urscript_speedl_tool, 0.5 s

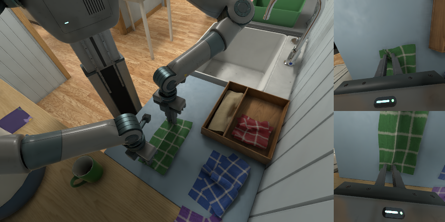R -152 655 236, 1 100 1, 83 0 -55, 20. L -46 655 423, 0 100 0, 83 0 -55, 17. Base. Camera 669, -9 81 59, 99 11 0

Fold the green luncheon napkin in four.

speedl(in_tool([0.000, -0.013, 0.000, -0.01, 0.00, 0.00]), a=5) # right
rq_move(191) # right
speedl(in_tool([0.000, -0.010, 0.000, 0.00, 0.00, 0.00]), a=5) # left
rq_move(200) # left
set_base([0.000, 0.000, 0.000])
